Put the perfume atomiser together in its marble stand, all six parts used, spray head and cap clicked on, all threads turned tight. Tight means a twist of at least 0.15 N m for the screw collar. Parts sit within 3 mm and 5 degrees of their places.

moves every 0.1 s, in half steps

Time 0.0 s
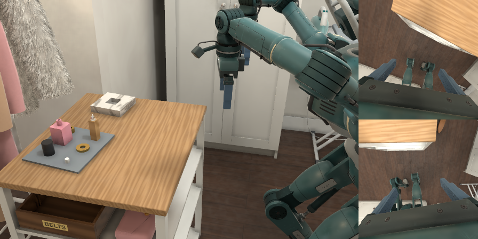C530 R560612559500600500502500600110e604571617 L533614478501600500503500600110e571569414

hold
R500496500 L500494500
R500482500e500482500 L500482500e500482500
R500464500e500464500 L500466500e500464500
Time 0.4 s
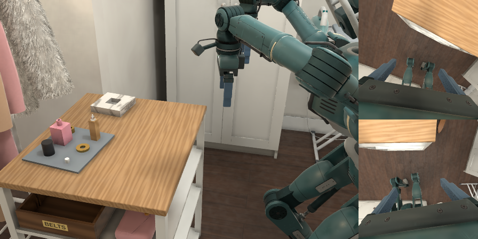C530 R559609559501600500502500600110e604570617 L533611478501600500503500600110e571568414

R500450500e500454500 L500452500e500454500
R500448500e499454498 L500446500e501454502
R500450500e500454500 L500450500e501454502
R500454500e500454500 L500454500e500454500
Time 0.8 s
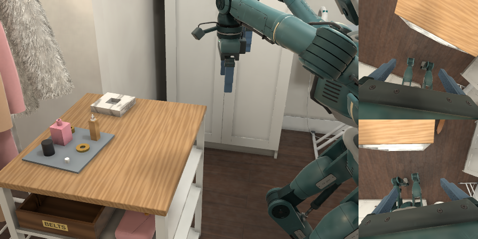C530 R560599559501600500502500600110e604561617 L533601478501600500503500600110e571558415

R500456500e500454500 L500456500e500456500
R500460500e500456500 L500458500e500458500
R500470500e499462503 L500470500e499462498
R500484500e499478503 L500486500e498476497
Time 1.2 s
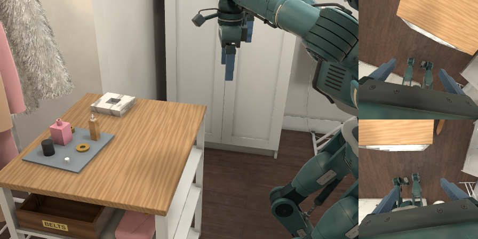C530 R560591559500600500502500600110e604552617 L533593478501600500503500600110e571549414

hold
hold
R500500500
hold
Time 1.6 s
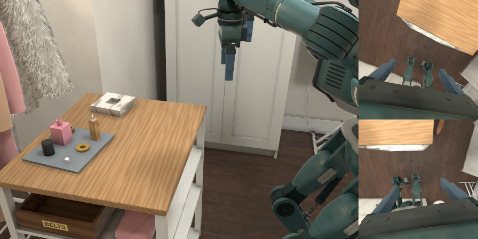C530 R560591559501600500502500600110e604551617 L533593478501600500503500600110e571548414

hold
B501501496
B502503489
B504505480
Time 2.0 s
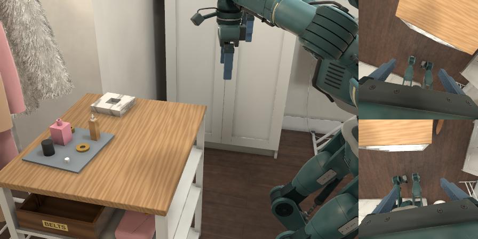C530 R560591560500600500504500600110e606551617 L532593479501600500505500600110e570548415

B506507472
B508508464
B509510457
B511512450
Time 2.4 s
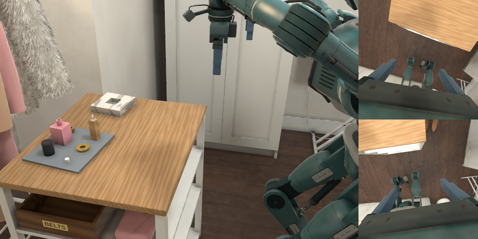C530 R564591566500600499515500599110e614551617 L527593488501600500516500599110e558548419

B512514443
B514515437
B515516431
B516517427
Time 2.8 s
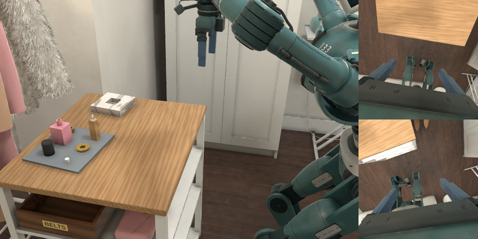C530 R571591574500600499534501594110e630551615 L520593504501600499534500594110e539548430

B517518423
B518519419
B519519417
B520520414
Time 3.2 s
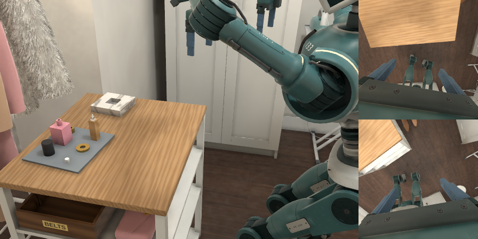C530 R583591581500600499555501584110e649551608 L517593526501600499555500584110e518548449

B520520414
B519520413
B519519414
B519519415
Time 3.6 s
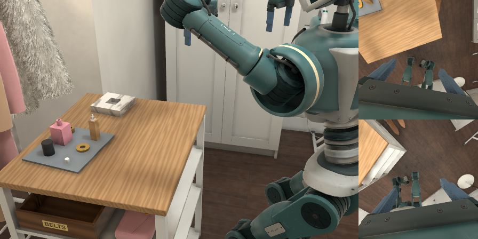C530 R596591586500600499574501567110e667551596 L519593549501600499574500567110e501548474

B519519417
B517519420
B516518424
B516517429
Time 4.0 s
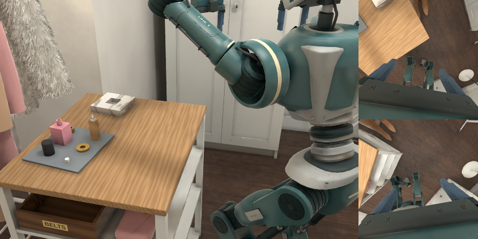C530 R610591588500600499587501549110e681551580 L526593569500600499587500549110e491548501

B515515433
B514514439
B512513446
B510512453
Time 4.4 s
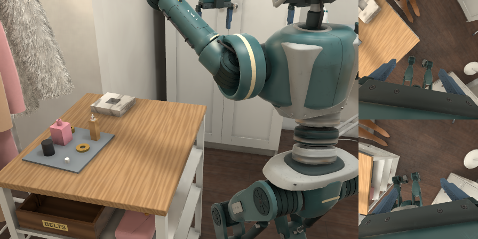C530 R619591587500600499594501533110e689551567 L534593583500600499594500533110e488548523

B508510459
B507507467
B505505476
B503504484
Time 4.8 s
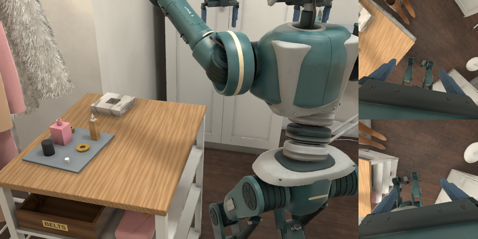C530 R625591586500600499597501525110e692551559 L539593590500600499597500524110e488548535

B501502492
hold
hold
hold
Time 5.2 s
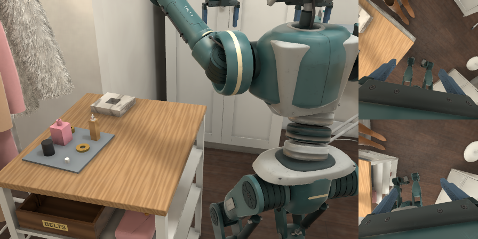C530 R625591586500600499597500524110e693551558 L539593590500600499597500524110e488548536

hold
L481506489500490500500
L459514479500480500495
L433522468500468500500
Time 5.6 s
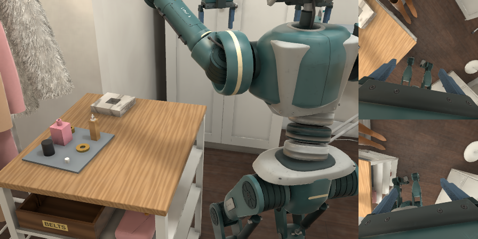C530 R625591586500600499597500524110e693551558 L534595587500600499595500533105e484549534

L417528459500460500493
L409532455500454500500e434520431
L408532453500454500497e438522426
L407532452500454500500e442528425
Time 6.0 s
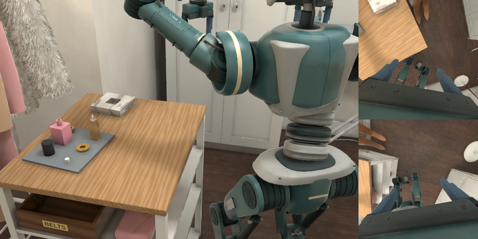C530 R625591586500600499597501524110e693551558 L515601578500600500579500561099e471553520

L407532452500454500497e448534426
L405532453498452501500
L407530454498452501497
L405532453498454501500
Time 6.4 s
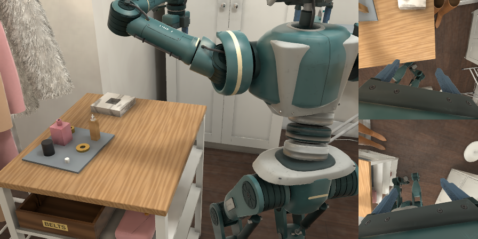C530 R625591586500600499597501524110e693551558 L496608568500600499554500584093e461562505

L407532452500454500497
L407532452500454500500
L407532454500454500497
L405532453498454501500
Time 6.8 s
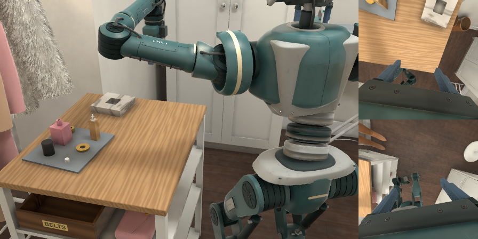C530 R625591586500600499597501524110e693551558 L476615558501600500523500597087e455574490

L407532452498454501497
L408532453499454503500
L408532453499452503497
L405532453500452500500
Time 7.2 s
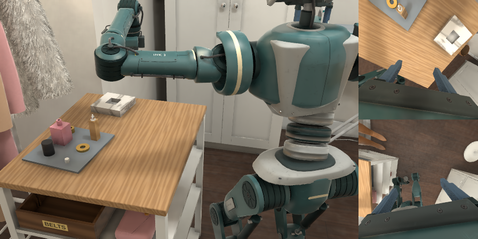C530 R625591586500600499597501524110e693551558 L457621549500600500489500599081e454585477

L407532452500454500497
L407532452500454500500
L408532453498454501497
Re498500501 L408532453498454501500e507530478
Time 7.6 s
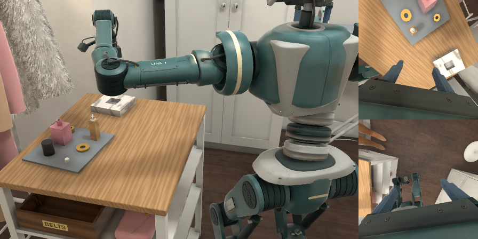C530 R625591586500600499597500524110e693551558 L437628539501600499457501590075e455592469

L408534453501454502500e505526482
L407534454501454502500
L408536453498454501496
L409534455500454500500
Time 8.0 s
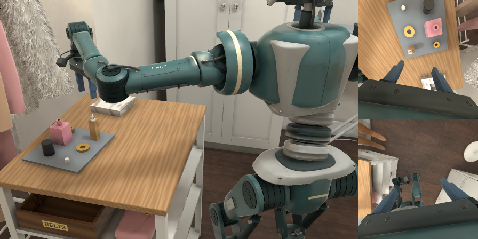C530 R625591586500600499597500524110e693551558 L418635529501600500429501570071e456596466

L409536455501454502500
L410538457499454503500
L412538458499456503500
L423534465501462502500
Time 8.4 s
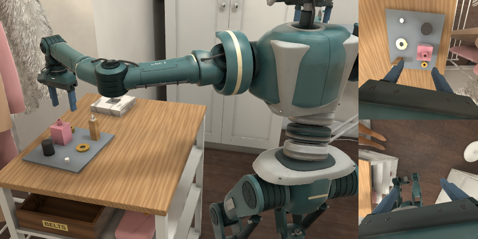C530 R625591586500600499597500524110e693551558 L399643519501600500410501544071e455593469

L442526474501470502500
L467514486499482503500
hold
hold
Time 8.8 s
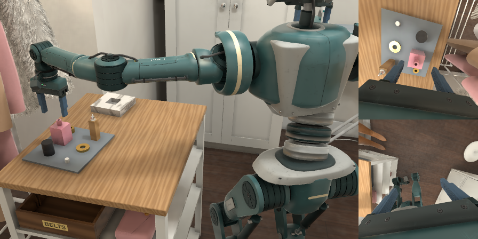C530 R625591586500600499597500524110e693551558 L394646517500600500406500534071e454591472

hold
hold
L505518504
L509538506500502500500
L508560504
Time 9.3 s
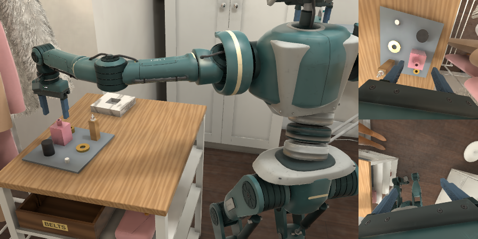C530 R625591586500600499597500524110e693551558 L395650517500600500406500534071e455591472

L504570502
L501566502
L500552500500502500500
L499528503
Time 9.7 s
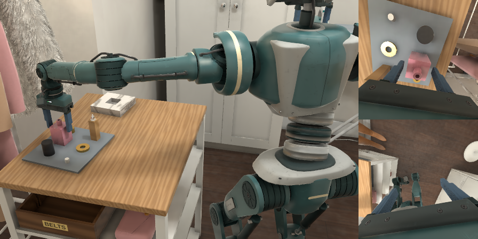C530 R625591586500600499597500524110e693551558 L395663518500600499406500535071e454591474

hold
L500500500
hold
L500500500500500500460
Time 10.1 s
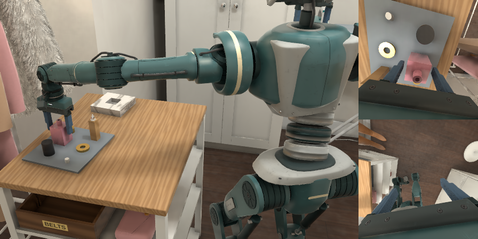C530 R625591586500600499597500524110e693551558 L395664518500600500406500535071e454591475

L500500500500500500460
L500500500500500500460
L500500500500500500460
L500500500500500500460
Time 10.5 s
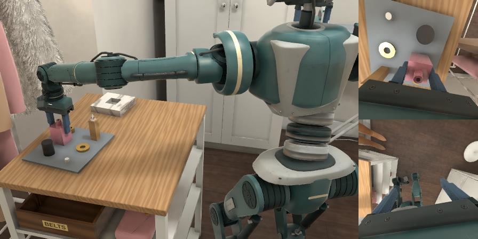C530 R625591586500600499597500524110e693551558 L395664518500600499406500535050e454591475

L500500500500500500490
L500500500501500502490
L500500500501500502490
hold
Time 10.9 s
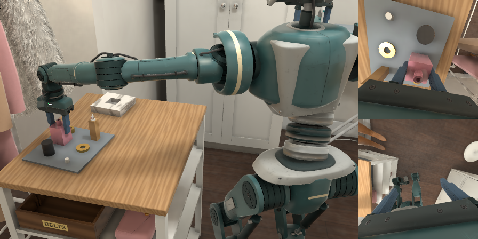C530 R625591586500600499597500524110e693551558 L395664518500600500406500535050e454591474

hold
hold
L498500501500500500500
hold
hold
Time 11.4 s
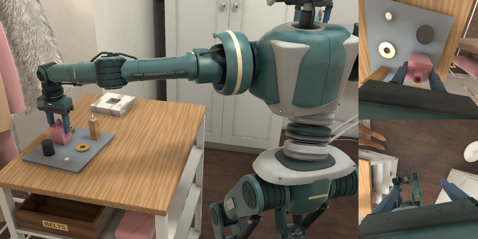C530 R625591586500600499597500524110e693551558 L395664518500600499406500535050e454591475

hold
L505472511
L513446527
L527440554
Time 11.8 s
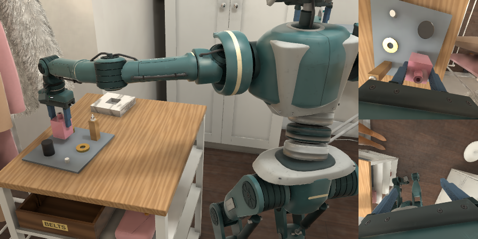C530 R625591586500600499597500524110e693551558 L397657521499600500406499535050e454591473

L538452578
L545468595
L548482600
L548492600
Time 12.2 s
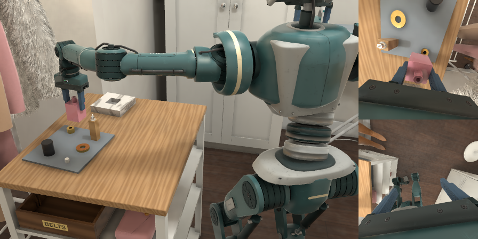C530 R625591586500600499597500524110e693551558 L406652541500600499406500535050e453587481

L549496602
L549500602
L548500600502502499500
L547502601
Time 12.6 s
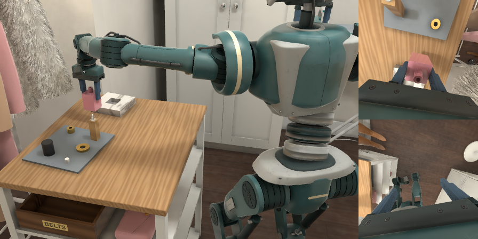C530 R625591586500600499597500524110e693551558 L417652562500600500407500536050e454584496

L548502600
L548504600
L547506598
L540508584
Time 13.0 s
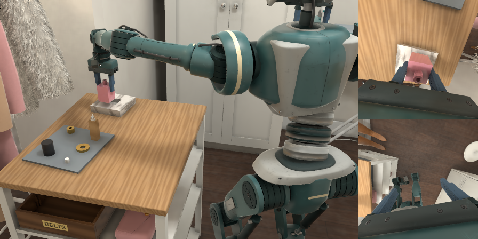C530 R625591586500600499597500524110e693551558 L427654582500600499407501536050e458584514

L532506565
L517502537
hold
hold
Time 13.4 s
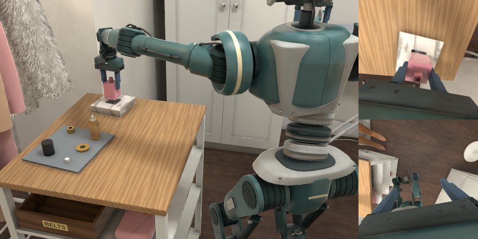C530 R625591586500600499597500524110e693551558 L430655589500600500407500536050e462585522

hold
hold
L503504498
L504510495500498500500
L504514495
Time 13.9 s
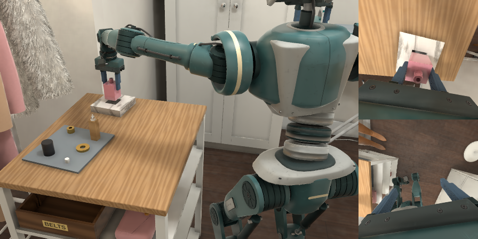C530 R625591586500600499597500524110e693551558 L430656588500600500407500536050e461585522

L501512497
L500514500
L500514500
L500516500
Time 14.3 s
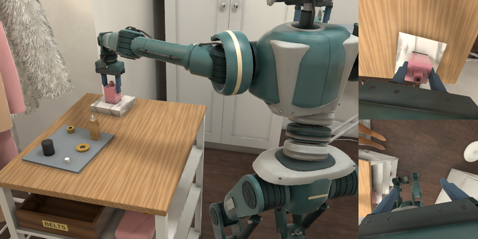C530 R625591586500600499597500524110e693551558 L430660588500600500406500535050e461587522

L500516500
L500516500
L500514500
L501510502
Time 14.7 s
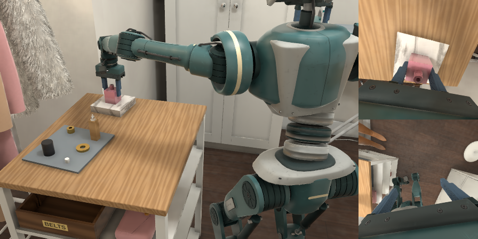C530 R625591586500600499597500524110e693551558 L430663588500600500406500535050e462588522

L501508502
hold
L500500500
hold
hold
